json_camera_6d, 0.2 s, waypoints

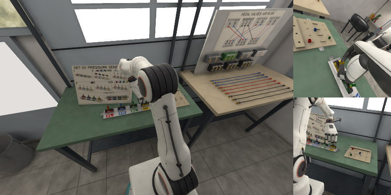R -14 33 793, 1 70 71, 78 44 -45, 0, tips 24 52 154, 26 81 156, 9 64 89, -15 61 80, -31 59 72. Base. Camera 1492, 0 -72 -70
{"arm": {"position": [-0.014, 0.033, 0.793], "rotation": [0.630, -0.556, 0.542, 0.776, 0.443, -0.448], "gripper": 0.000, "thumb": [0.024, 0.052, 0.154], "index": [0.026, 0.081, 0.156], "middle": [0.009, 0.064, 0.089], "ring": [-0.015, 0.061, 0.080], "little": [-0.031, 0.059, 0.072]}, "base": [0.000, 0.000, 0.000]}

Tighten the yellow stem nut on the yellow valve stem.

{"arm": {"position": [-0.017, 0.034, 0.796], "rotation": [0.999, -0.030, 0.036, 0.047, 0.697, -0.716], "gripper": 0.000, "thumb": [0.026, 0.060, 0.150], "index": [0.027, 0.071, 0.151], "middle": [0.009, 0.064, 0.090], "ring": [-0.015, 0.060, 0.080], "little": [-0.030, 0.058, 0.073]}, "base": [0.000, 0.000, 0.000]}
